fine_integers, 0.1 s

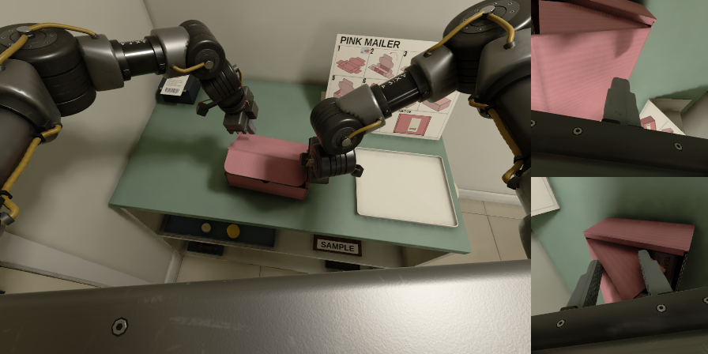R 501 -155 123, 52 1 -85, -85 12 -52, 48. L 595 5 163, 14 -29 -95, 95 -22 20, 0. Base. Camera 116 -4 728, 49 -3 -87, -6 -100 0
50089,-15518,12299,-17842,20055,-4971,4756,59472,523,16313,22321,17254,-1016,0,0,0,0

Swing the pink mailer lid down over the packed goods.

50124,-15531,12210,-17845,20080,-4969,4726,58538,-2637,14901,22401,17586,-1471,0,-5,0,0
